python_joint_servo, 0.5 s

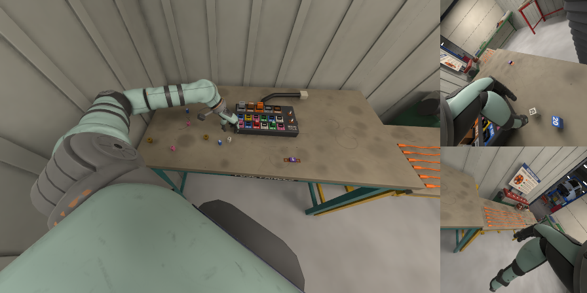R joints 110 122 -88 121 -121 93 -161, 356 -472 377, 0 0 -100, 91 -42 0, 81, tips 13 -10 103, 18 89 104, 3 90 105. L joints 34 68 -41 104 112 -63 -24, 430 253 74, 0 -1 -100, -36 93 -1, 22, tips 13 -15 104, 13 -63 105, 6 -37 62. Torso joints 337. Base. Camera 72 41 575, 44 33 -83, 57 -82 -2
right.servo_j([1.927, 2.137, -1.528, 2.111, -2.120, 1.624, -2.808])
right.gripper.move(0.081)
right.move_thumb(0.013, -0.010, 0.103)
right.move_index(0.018, 0.089, 0.104)
right.move_middle(0.003, 0.090, 0.105)
left.servo_j([0.586, 1.183, -0.719, 1.809, 1.950, -1.105, -0.414])
left.gripper.move(0.022)
left.move_thumb(0.013, -0.015, 0.104)
left.move_index(0.013, -0.063, 0.105)
left.move_middle(0.006, -0.037, 0.062)
torso.move(0.337)
base.move(0.000, 0.000, 0.000)

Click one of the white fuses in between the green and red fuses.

right.servo_j([1.927, 2.138, -1.528, 2.112, -2.120, 1.624, -2.808])
left.servo_j([0.631, 1.092, -0.745, 1.651, 2.158, -1.336, -0.747])
left.move_thumb(0.012, -0.015, 0.105)
